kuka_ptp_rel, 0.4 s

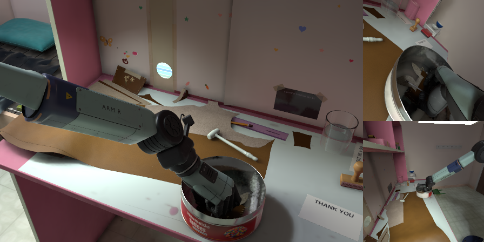R joints -74 63 -17 66 -35 37 88, 410 604 6, 5 1 -100, 99 11 5, 8, tips 17 31 107, 18 63 108, 6 43 74, -10 39 65, -21 40 59. Camera 566 71 675, -33 72 -61, 91 42 0

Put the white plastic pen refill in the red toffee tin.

PTP_REL {A1 1.09, A2 -4.46, A3 2.11, A4 0.58, A5 -0.70, A6 3.18, A7 -2.39}
GRIP(26.8)
SET_thumb({thumb_x -1.2, thumb_y -11.1, thumb_z 0.1})
SET_index({index_x -1.5, index_y 10.5, index_z 0.1})
SET_ring({ring_x 0.0, ring_y 1.0, ring_z 0.9})
SET_little({little_x -0.4, little_y -1.0, little_z 0.8})
